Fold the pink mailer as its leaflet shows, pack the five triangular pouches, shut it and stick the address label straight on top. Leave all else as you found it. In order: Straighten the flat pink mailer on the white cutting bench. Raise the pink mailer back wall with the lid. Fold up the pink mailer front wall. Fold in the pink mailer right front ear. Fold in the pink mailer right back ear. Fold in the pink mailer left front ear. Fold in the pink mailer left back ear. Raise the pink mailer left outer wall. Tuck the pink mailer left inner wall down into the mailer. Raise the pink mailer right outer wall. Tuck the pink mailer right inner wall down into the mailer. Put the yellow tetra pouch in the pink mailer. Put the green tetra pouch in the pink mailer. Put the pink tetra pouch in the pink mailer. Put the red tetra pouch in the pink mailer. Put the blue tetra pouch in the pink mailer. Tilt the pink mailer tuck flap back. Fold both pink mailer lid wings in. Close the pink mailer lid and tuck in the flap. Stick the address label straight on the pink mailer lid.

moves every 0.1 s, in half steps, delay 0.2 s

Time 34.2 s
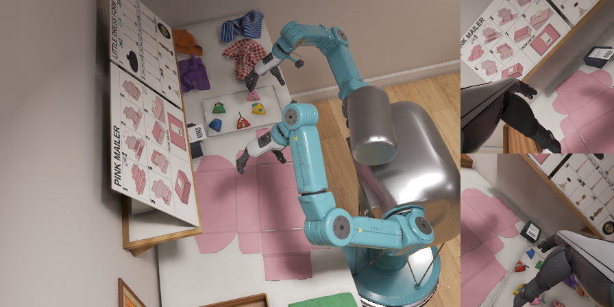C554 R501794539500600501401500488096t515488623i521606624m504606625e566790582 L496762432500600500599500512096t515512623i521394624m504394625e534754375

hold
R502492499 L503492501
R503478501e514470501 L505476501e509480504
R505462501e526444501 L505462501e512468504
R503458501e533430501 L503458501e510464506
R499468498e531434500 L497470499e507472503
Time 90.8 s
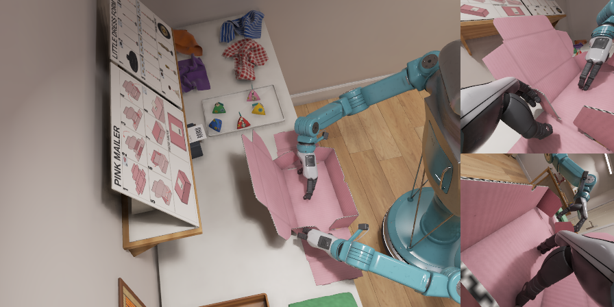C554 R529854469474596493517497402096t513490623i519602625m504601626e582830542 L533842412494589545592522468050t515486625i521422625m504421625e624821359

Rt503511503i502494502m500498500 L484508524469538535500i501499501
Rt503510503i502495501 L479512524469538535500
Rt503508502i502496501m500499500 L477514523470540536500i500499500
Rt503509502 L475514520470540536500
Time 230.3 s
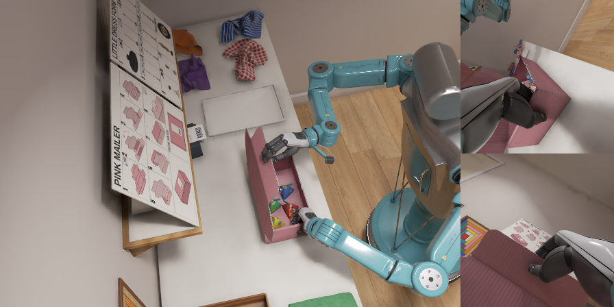C554 R500786451417538460461408493000t516542622i521557625m504553626e551798545 L520843419462592500515507401004t515463624i521444625m504443625e600810361

R496564500496502528500e511550491
R492558498496502528500e511544487
R487550498497500525500t501511496i499490496m502488494e510536485
R487542498496500521500e507528484
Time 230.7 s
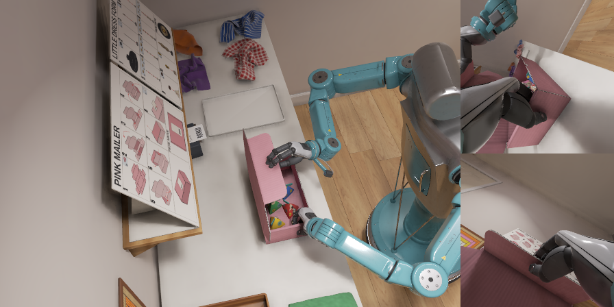C554 R502795451410517459483401497000t516541623i521554624m503554626e553808545 L520843419462592500515507401004t515463624i521444625m504443625e600810361

R489530497t501513495i500493497
R492520498
R493514497501500497500
R496510498501500495500m499488495
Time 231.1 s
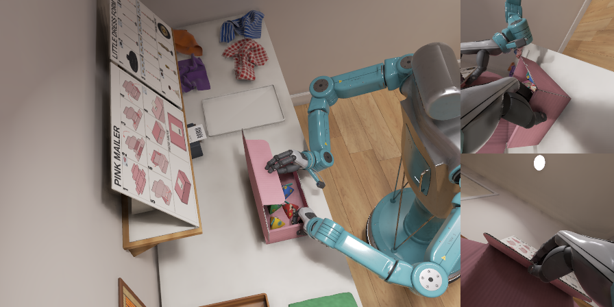C554 R500801451409501459499400500000t516539623i520553624m505555626e554813542 L520843419462592500515507401004t515463624i521444625m504443625e600810361

R505490501504500484500
R514468503508500470500
R514454503510500462500m501486493
R511450503509500460500e490452511
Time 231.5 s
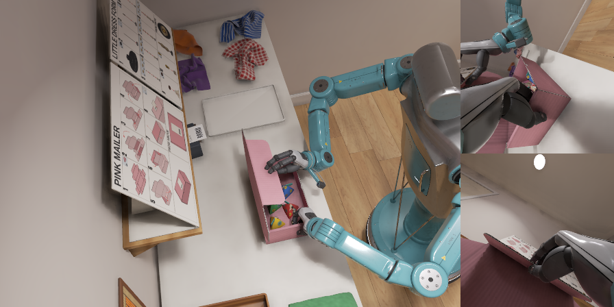C554 R501800451409504459496400500000t515539623i521553624m504555627e554813543 L520843419462592500515507401004t515463624i521444625m504443625e600810361

R507458500507500468500e491454505
R504468500504500476500e494464501
R502484499
R500494500
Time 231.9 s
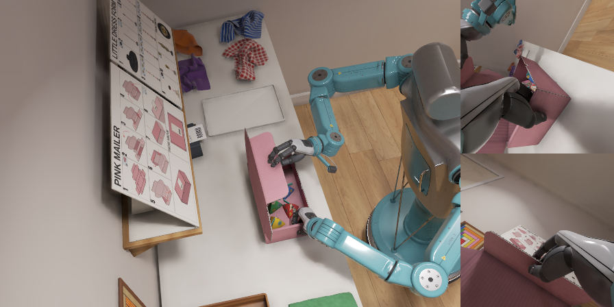C554 R504791452413529459470405494000t515539623i521552624m502552626e552804546 L520843419462593500515507401004t515463624i521444625m504443625e600810361

R500498500
hold
hold
Rm503491494 Lt503481493
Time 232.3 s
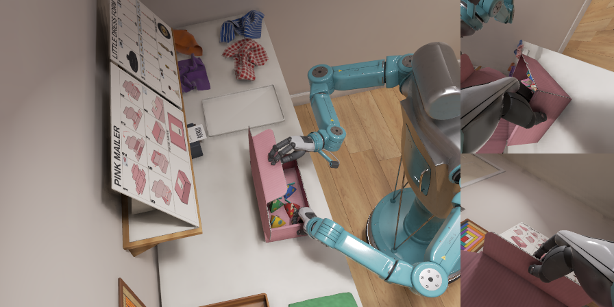C554 R504789452415534460465406493000t515539623i521553624m502551625e552802546 L520843419462593500515507401004t515463624i521444625m504443625e600810361

Rt501506498i499497499m501496498 Lt501491497i500506498m500503499
Rt500499500i500501500m499500500 Lt500501500i500499500m500499500
Rm499501500
Rt500498500i500501500m499501500 Lt500501500i500498500m500498500
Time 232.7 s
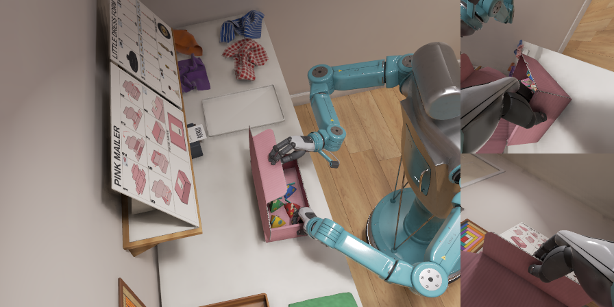C554 R504789452415534460465406494000t516539623i521553624m504552625e552802546 L520843419462592500515507401005t515463625i521444625m504443625e600810361

Rt500498500i500502500m500502499 Lt500501500i500498500m500498500
Rt500497500i500503500m499503500 Lt500503500i500497500m500497500
Rt500490501i500510501m500513500 Lt501510500i500491500m500492500
Rt500485501i500516501m501517500 Lt501513500i500487500m500487500
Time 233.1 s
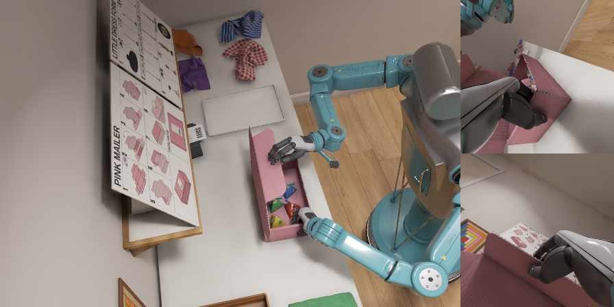C554 R504789451415534460466406494003t515537623i521555624m502554626e552802546 L520843419462592500515507401009t514465625i521441626m504440625e600810361

Ri500514501m501514500 Lm500490500
Rt500493500i500508500m502508500
hold
hold
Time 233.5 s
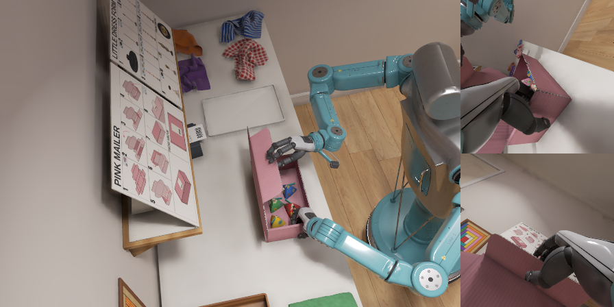C554 R504789451415534460465406494031t515524624i521570625m503570626e552802546 L520843419462592500515507401033t515477625i521430626m504429625e600810361

hold
hold
R510496506
R526490512
R550480529498500497500 L500470500
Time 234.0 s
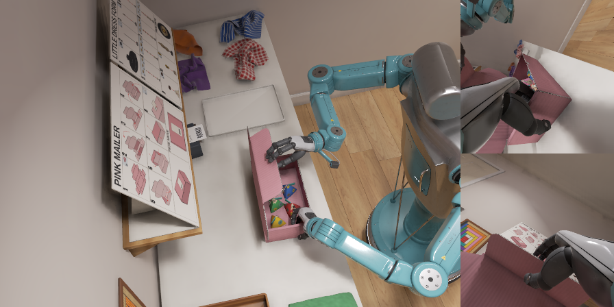C554 R504789451415534460465406494036t515522624i521572625m504573626e552802546 L520843419462592500515507401036t515479625i521428626m504428625e600810361

R570472547497500495500e503488536 L500426500
R558480573485496483500e511492566 L500412488510490494500e497462490
R523498601471490466500e531506603 L498434469528476485500e513478483
R497512616461486454500e552512630 L496456454543466482500e529496478
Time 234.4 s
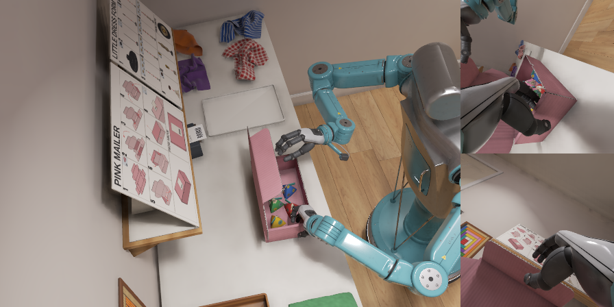C554 R514786457416535459464407495036t515522624i521572625m504573626e552801551 L520836419462592501515507401036t515479625i521428626m504428625e599807360

R489516621457486451500e571506639 L495468449549462477500
R479520613458486453500e582498630 L496468446551460476500
R461528602458486453500e588492613 L498470445549460477500
R447534595457486451500e584488590 L498470445550460479500
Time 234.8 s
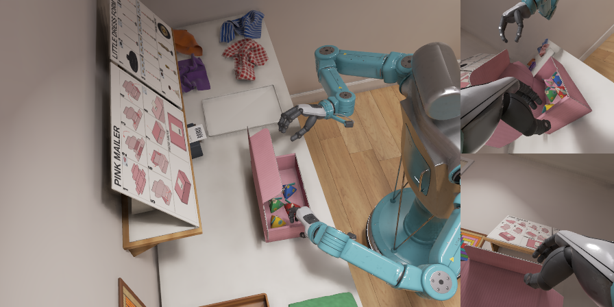C554 R517787479432544442438423513036t515522624i521572625m504573626e563802576 L520825412472594519538529412036t515479625i521428626m504428625e604805356

R439538590457488451500e574484570 L498470445550460479500
R429540580458488453500 L498474445549460477500
R420540564459486455500 L499472447549462477500
R415534541462488460500 L496478458546464479500
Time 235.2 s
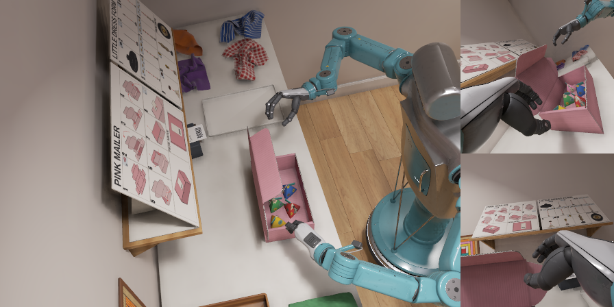C554 R508794499455542422414455526036t515522624i521572625m504573626e580800595 L519818401478586546567547443036t515479625i521428626m504428625e612807352

R415526518469492467500 L492482472541468483500
R418524503474492471500 L490486480537472485500
R441514498483494480500 L488486484539470484500
R472504500 L485484486544464481500
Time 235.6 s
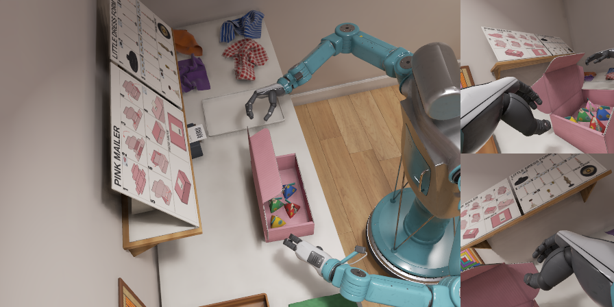C554 R491801509473529408404490525036t515522624i521572625m504573626e580798596 L518812393476571566585548480036t515479625i521428626m504428625e619807349

R496500500 L485482490549462477500
L483482491549460477500
L483486491544464481500e516464488
L489488493537472485500e510460489
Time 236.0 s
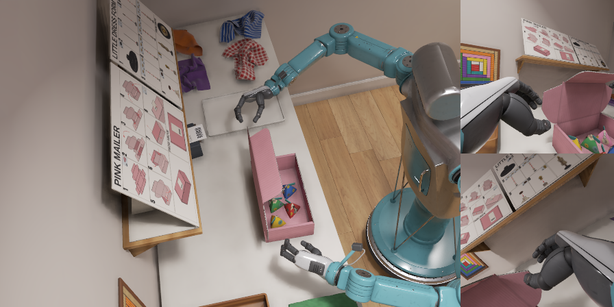C554 R484802509478524406403500523036t515522624i521572625m504573626e575795592 L515808391467551579592536516036t515479625i521428626m504428625e623806347

L490488494531476486500
L486490497528478485500
L476490507526480489500
L469492514523482491500e473508509
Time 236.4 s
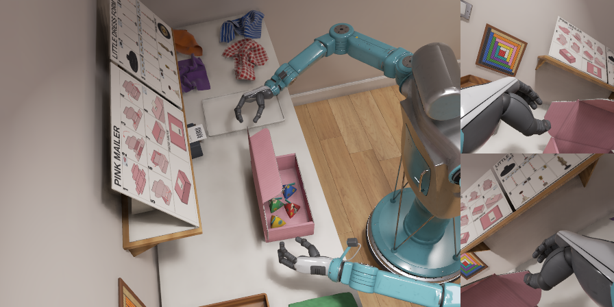C554 R484803509478524406403500523036t515522624i521572625m504573626e575795592 L511805389454534582589515544036t515479625i521428626m504428625e625798345

L472494515516488492500e474524511
L485498502509492495500
hold
L500500500
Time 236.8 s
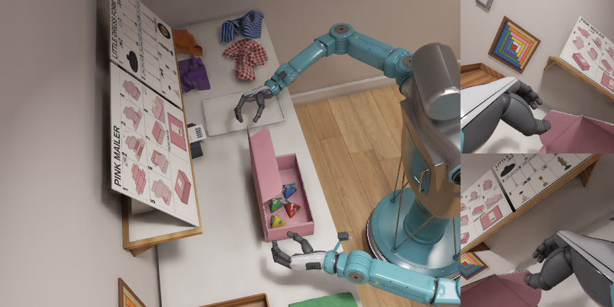C554 R483802509477524406403500523036t515522624i521572625m504573626e575795592 L506803392446525581583501555036t515479625i521428626m504428625e621798346

hold
hold
hold
B500501499
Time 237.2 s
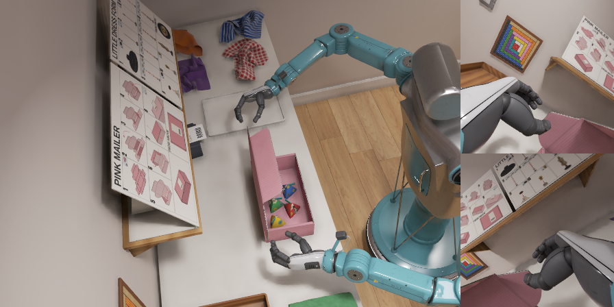C554 R484802509478524406403500523036t515522624i521572625m504573626e575795592 L505802391445524580583500556036t515479625i521428626m504428625e621798346

R496500500e496490498 B500504497
R492500498500498500500 L503500501500498500500 B499507495
R491498496498496501500 L504500500500496500500 B498509493
R490500499 L505500501500496500500 B498510492
R488500500500498500500 L504500502500496500500 B499510492
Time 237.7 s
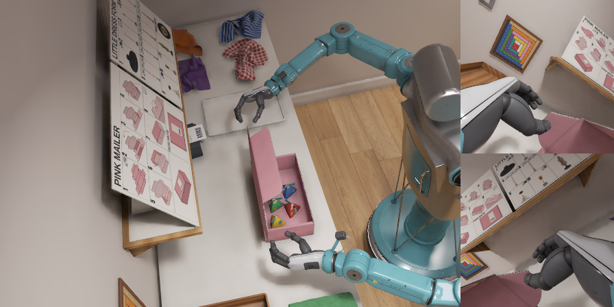C554 R483802508478524406403500523036t515522624i521572625m504573626e576793591 L505802391445524580583500556036t515479625i521428626m504428625e620799345

R488500500502496499500 B499509492
R491500501 L503502501500498500500 B499508493
R494500501500498500500 L504500502 B499506495
L501500502500498500500 B499503498
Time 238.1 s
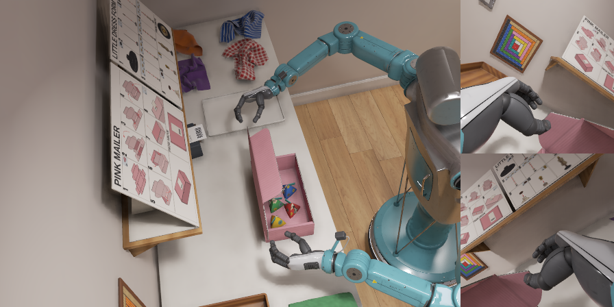C554 R483802509477524406403500523036t515522624i521572625m504573626e578790587 L505802391446524580583500556036t515479625i521428626m504428625e619800342

hold
hold
hold
hold
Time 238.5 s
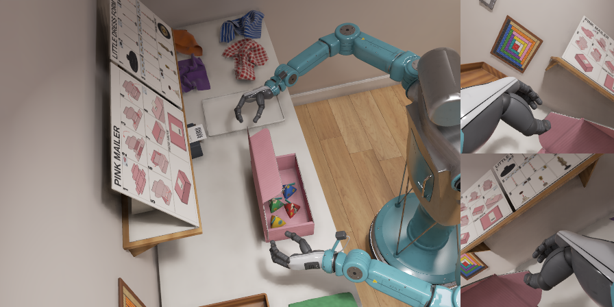C554 R484802509477524406403500523036t515522624i521572625m504573626e579791586 L505802391445524580582500557036t515479625i521428626m504428625e619801341

R505504492500502500500t500502500i500498500m500497500e504510502 L487502510500504500500t500496500i500503500m500502500
R509506488500506500500t500505500i500496500m500494500 L474504518500506500500t500493500i500506500m500505500
R511508487500508500500i500496500 L467506522500508500500i500506500
R506504483500508500500t500504500i500496500m500494499 L468506524500506500500t500494500i500506500m500505500
R496508465500506500500t500503500i500496500m500494499 L468508536500504500500t500495500i500506500m500505500
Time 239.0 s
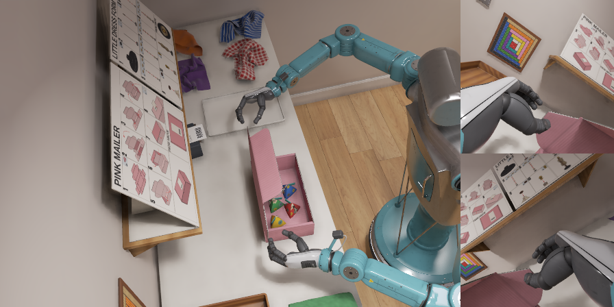C554 R484803507476524406403500525032t515523624i521571625m504570626e580793586 L503803394447524581584500555031t515476625i521431626m504430625e615801342

R487512452t500503500i500496500m500495500 L470514544t500495500i500506500m500505500
R486512462t500503500i500496500m500496500 L478512534t500495500i500506500m500505500
R494506478t500504500i500496500m500496500 L488506519t500495500i500506500m500505500
R498500489t500504500i500495500m500495500 L495500508t500495500i500506500m500505500
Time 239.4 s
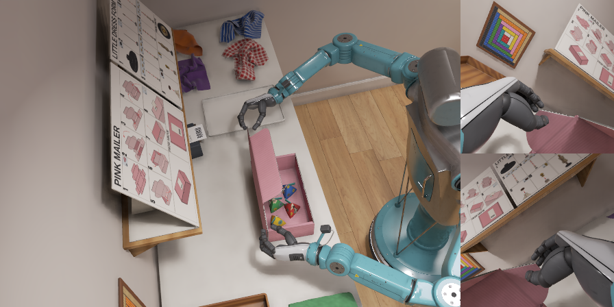C554 R484805501472524407404500529021t515528624i521565625m504563625e577800583 L496805401450524583586500551017t515469625i521438626m504436625e607803347

R500502496500502500500t500504500i500495500m500495500 L500502504500498500500t500494500i500507500m500505500
R503502498500510500500t500504500i500495500m500495500 L504502502500490500500t500494500i500506500m500505500
R509502499500520500500t500504500i500495500m500495500e504534495 L508502505500480500500m500505500
R512502497500532500500t500504500i500495500m500501500e503544489 L510502506500466500500t500499499i499503499m500505500
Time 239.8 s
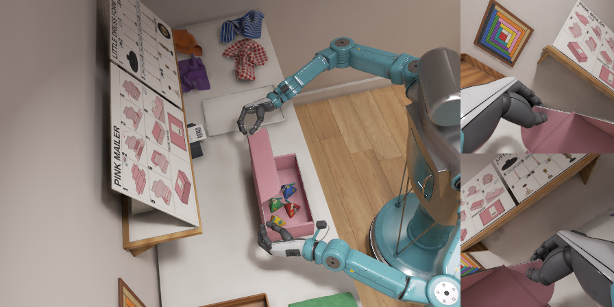C554 R483806498471524407405500530012t515532624i521560625m504557625e575802580 L495806404450524583585500552004t516463625i521445626m504442625e606805348

R516500495500542500500t500504500i500495500m500502500e498548478 L512502509500458500500t500492498i499507498m500501500
R519500493500546500500t499500500i500496500m500499499e492546467 L516502511500454500500t501486496i499510497m500500499
R525500492498544501500t500504499i499497499m500495499e486538462 L519502516500454500500t502479493i499512495m500501498
R531502486498538501500t501509497i499493497m500494498e484530461 L525502522500460500500m501503498
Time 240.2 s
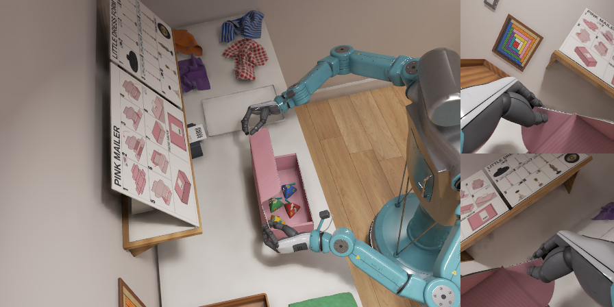C554 R484806497452525416413500550004t515537624i521555626m504557626e576811578 L496806404433524570572500569003t515465626i521447627m504447626e606815351

R536502478500532500500t502513495i499492496 L528502527500468500500
R539502472502528499500m501495498 L530502535498470501500t501483494i499510496m500505497e469522542
R538502466502528499500t502511496i499493497m501493497 L528502544498472501500e460520550
R533504457500524500500i499492497 L521500550500474500500e457518556
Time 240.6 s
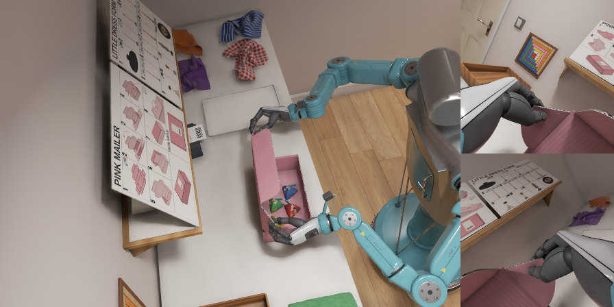C554 R490806496430524433431500572001t515538624i521553625m504555626e573817570 L501806407416525549550499587000t515461625i522448626m504445625e601822359

R528502453500520500500t502508498m500492497 L514500550500478500500
R521502453502518499500 L506500550500482500500t501485495i498512496m501503500
R518506456502514499500 L507504547500488500500
R524514467t502510496m500496498e498524454 L517512541500494500500
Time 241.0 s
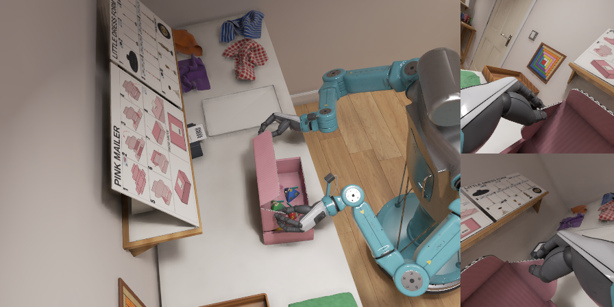C554 R496806490418523447445500584000t515540623i520553625m504554625e568822558 L505806414408524531532500595000t516460625i522447626m504447624e594826370

R536524478500500500500e514540473 L531522533
R545536485e530556484 L540534527498504501500
R546548491500496500500e543566490 L543546521e535550507
R544556495e551568495 L540554516500506500500e549566515
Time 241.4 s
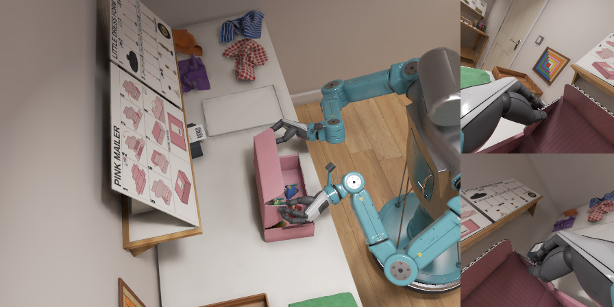C554 R501807485414522454453500588001t516539623i520554625m504554626e567827549 L510808420405523523523499597001t516460625i523444627m505445626e590829377

R537562499t500510497e551558504 L534558514e549556508
R529562499502496499500e551550507 L528558511
R525560499500496500500e547542509 L524558509500506500500
R517556497e539530511 L517554506e541530499
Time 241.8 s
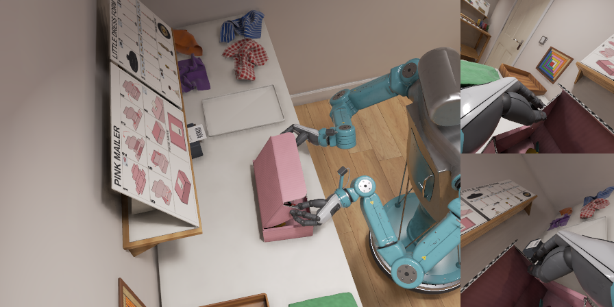C554 R511817486414521454453500588001t517539623i521555626m503554626e577840548 L519817422405521523524500597001t515460625i523444627m505445626e599840379

R511548498 L512546504499504498500e539532507
R505536497 L507532503t503485494i497516494m500504497e526520505
R502526496 L503522505
hold
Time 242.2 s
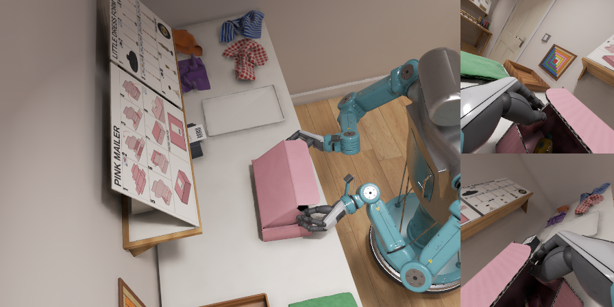C554 R515826487414519454453500588001t516538624i521554625m504553625e585846550 L523827422405520524524500597000t514461625i523445627m505446626e607846378

Rt499511496 L499506505t504484495m500502499
hold
hold
hold
R497506495 B500501499
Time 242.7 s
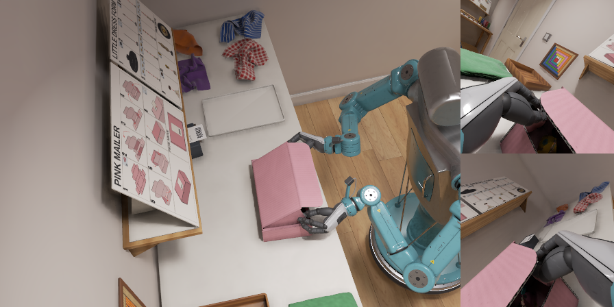C554 R516829487414520454453500588000t516538624i520554625m504553625e586847551 L524829422405520524524500597000t514461625i521446627m504447624e609847378

R495506496 L498502508499502498500 B500504497
R495506499502494499500 L499502510499500498500 B500508495
R495506499502492499500 L500502512 B500511493
R495508499 L502504511499500498500 B500512492
R495508499502494496500 L502504511499500498500 B500510493
